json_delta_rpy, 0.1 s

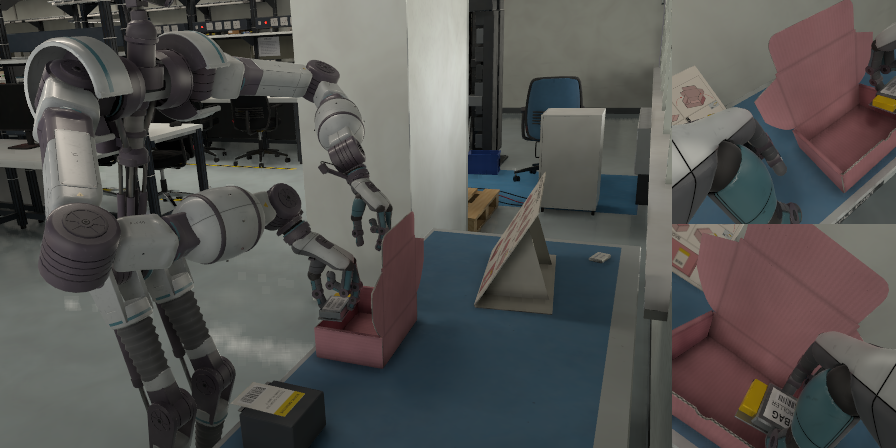R 560 -55 127, 0 0 -100, 99 10 0, 28, tips 21 25 153, 22 92 154, 9 56 78. L 518 242 163, -5 -20 -98, -97 23 0, 24, tips 22 -27 153, 22 -88 155, 9 -54 93. Base. Camera 1150 -1190 714, -43 85 -30, 90 44 -6

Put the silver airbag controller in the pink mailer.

{"right": {"position": {"x": 10.2, "y": 8.3, "z": -9.5}, "rotation": {"roll": -0.1, "pitch": 0.1, "yaw": -1.0}, "grip": 0.11}, "left": {"grip": 0.19}}
